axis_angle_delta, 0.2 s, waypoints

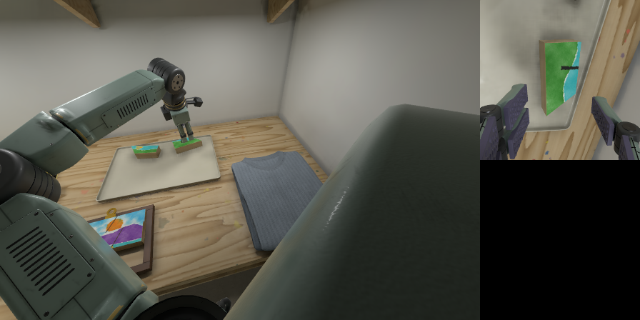R 755 -327 114, 34 -20 -92, 88 -28 38, 65. Base. Camera 212 -60 489, 49 -53 -69, -73 -68 0

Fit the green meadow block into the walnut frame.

position: 2.0 -0.5 -2.1; rotation: 0.50 0.87 0.00 12.4; gripper: 6.3
base: 0.0 0.0 0.0
